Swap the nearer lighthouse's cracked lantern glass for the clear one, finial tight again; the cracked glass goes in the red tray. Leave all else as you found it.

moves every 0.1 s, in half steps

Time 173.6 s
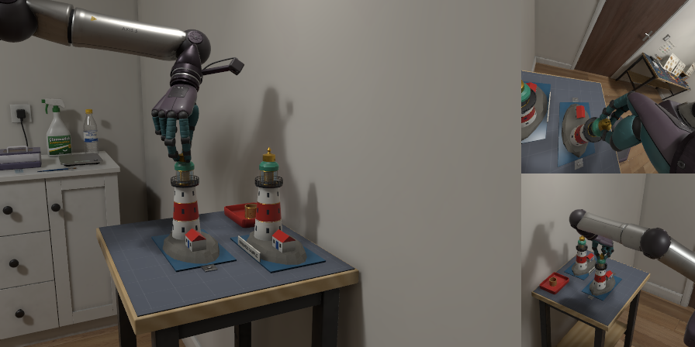C513 R464541470500600499479499402013t512532624i527560626m504560625r490543556l478542551e381476478

R500498500502528500500
hold
hold
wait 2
Rt510516495i496487495m501491496
Rt501500500i500499500m500499500
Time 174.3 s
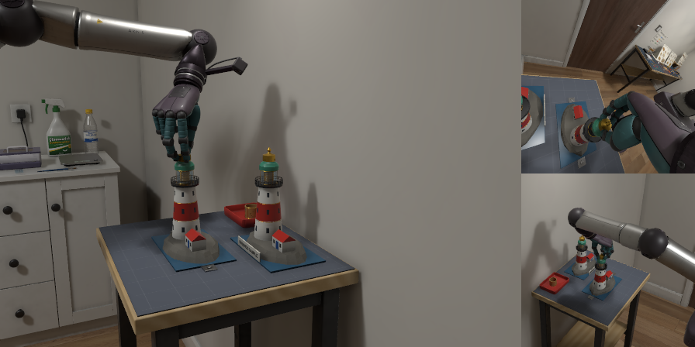C513 R464541470500600499471500404013t512532624i526560626m503560625r490543556l478542551e384478477

Rt500498500i500502500m500502500
Rt501496500i500504500m500504500
Rt502490500i499511499m500509499r500499502l500499502
Rt502488500i499513498m501513499r501497503l501497503
Rt502492500i497511498m502511499r500499505l500498505
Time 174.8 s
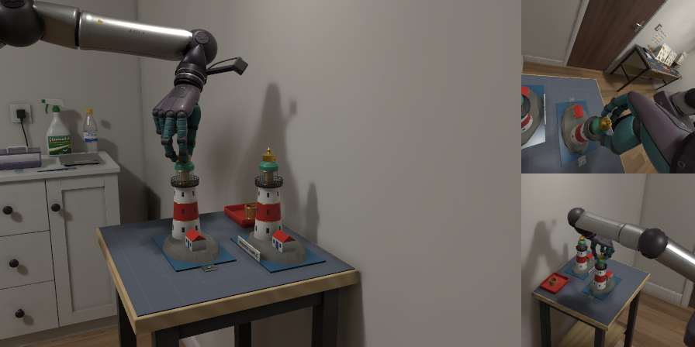C513 R464541471500600500470500405033t513523624i526571625m503570625r490542558l478540553e384478477

Ri498504499m503503500r500499503l500499503
Ri498499501r499501505l500500502
R498498498t501500501i499497501r500499505l501500502
R498486496t501487501i500511501m500513501r500499505
R498464496t501484500i500515500m500516500l501500502
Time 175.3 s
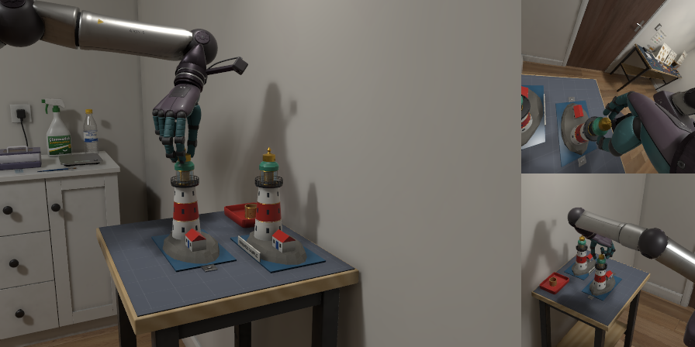C513 R464541471500600500470500405043t515518625i524576626m506576625r490540565l479539557e384478477

R494444492500492498500l500500502
R486436488502478494500
R476442485502464492500t500498500l500500502
R468454483504452490500
R464466481504446488500
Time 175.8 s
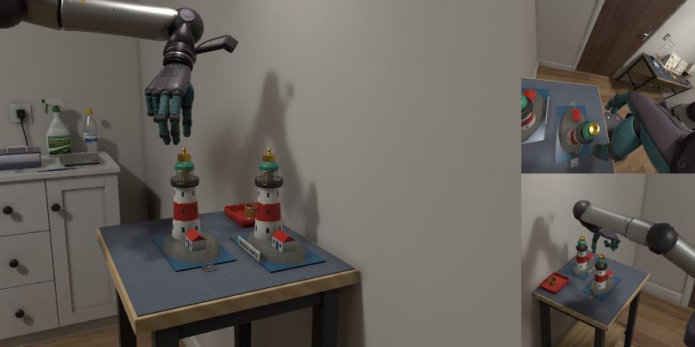C513 R461530469504600501485502401071t515504624i524589625m506590625r490540566l478539560e375468476

R462476481504442486500
R460482481502442486500
R460484483502442486500
R460484481502442486500
R462482481504442486500
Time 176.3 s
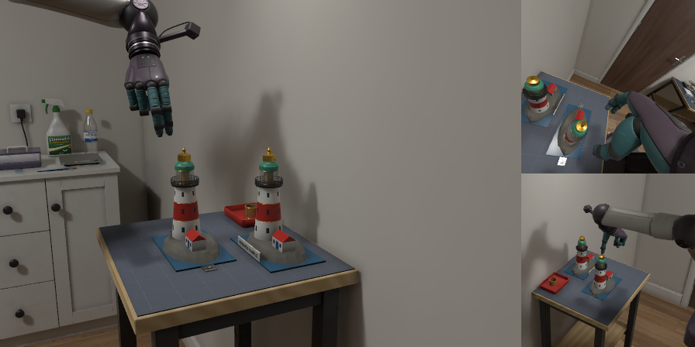C513 R454526466511599507525504403070t515504624i524589625m506590625r490540566l478539560e355452470

R462484481504442486500
R462484481504442486500
R462486483504444486500
R464486485504448486500
R470488487504454488500
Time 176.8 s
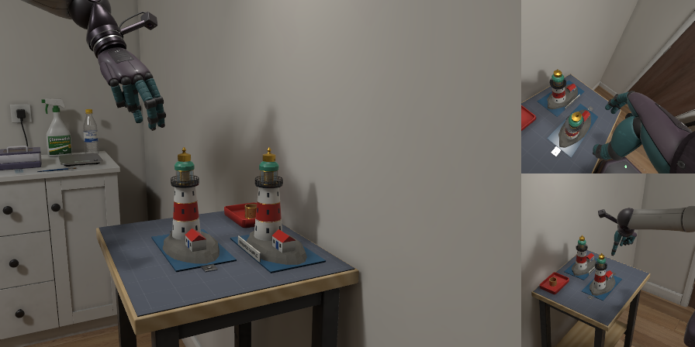C513 R447523463517598515561502421070t515504624i524589625m506590625r490540566l478539560e340440453

R476492489502464492500
R484496490502476494500
hold
R496498496
hold
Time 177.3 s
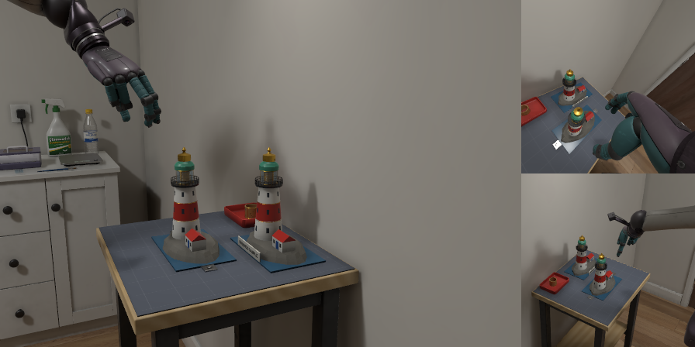C513 R444522462518597519573500432070t515504624i524589625m506590625r490540566l478539560e336436443

hold
hold
hold
hold
hold
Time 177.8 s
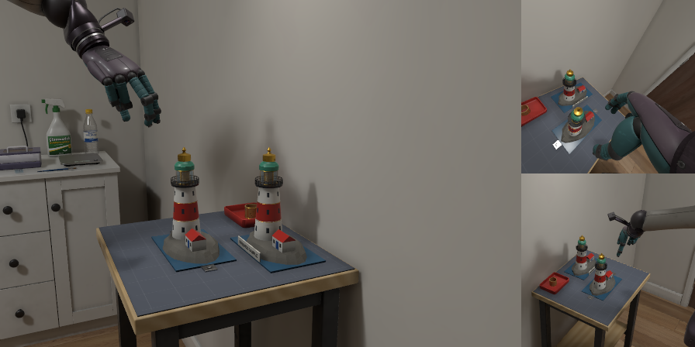C513 R444522462518597519573500432070t515504624i524589625m506590625r490540566l478539560e336436443

hold
hold
